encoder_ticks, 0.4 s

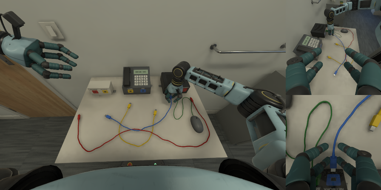R joints 67 44 -77 93 78 -92 -44, 479 -201 52, -10 0 -99, -2 100 0, 19, tips 19 -18 131, 19 17 131, -19 13 131, -19 -13 131. L joints 43 73 -11 108 -48 89 -133, 410 239 372, 9 -82 -57, -99 -13 2, 51, tips 19 33 131, 19 -34 131, -19 -34 131, -19 34 131. Torso joints 680. Base. Head -2 53. Camera 127 -1 571, 60 -2 -80, -3 -100 0
2816,2546,1174,3101,2936,1002,1549,19,19,-18,131,19,17,131,-19,13,131,-19,-13,131,2534,2878,1927,3272,1499,3061,536,51,19,33,131,19,-34,131,-19,-34,131,-19,34,131,680,0,0,2048,2028,2651

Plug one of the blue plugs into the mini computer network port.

2828,2506,1174,3022,2936,997,1512,19,19,-18,131,19,18,131,-19,-37,79,-19,36,79,2536,2877,1926,3271,1498,3061,536,51,19,34,131,19,-34,131,-19,-34,131,-19,34,131,680,0,0,2048,2027,2650
